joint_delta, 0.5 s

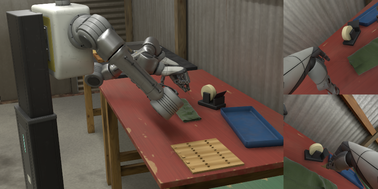R joints 33 30 -67 120 -23 -114 88, 557 -152 112, 36 -25 -90, 81 -40 44, 0, tips 18 46 135, 17 59 137, 7 49 68, -11 47 60. L joints 30 15 -36 108 15 -86 29, 625 57 75, 0 0 -100, -93 36 0, 65, tips 10 5 133, 16 -107 136, 7 -47 80, -11 -44 71. Torso joints 750. Base. Camera -512 -1651 680, 46 83 -31, 87 -50 -4

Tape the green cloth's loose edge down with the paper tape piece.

R518513481507528490526500t502520492i504476491m500499500r500500500 L500500500500500501500501t500500500i500500500m500500500r500500500 B500500500
